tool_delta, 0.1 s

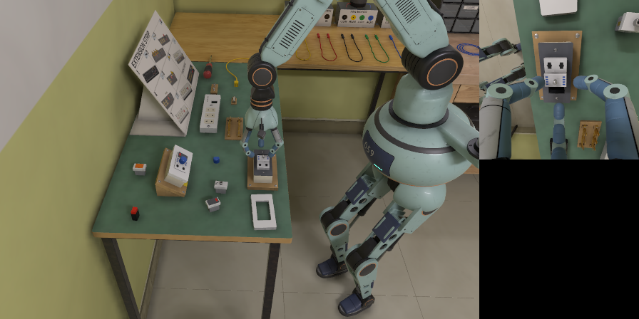R 76 746 885, 5 100 -6, -85 7 53, 48, tips 0 -32 146, 28 16 146, -27 16 146. Base. Camera 1628, 1 66 75, 100 -2 0

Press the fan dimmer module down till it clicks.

R504514497506498500501t500500500i501499500m500500500
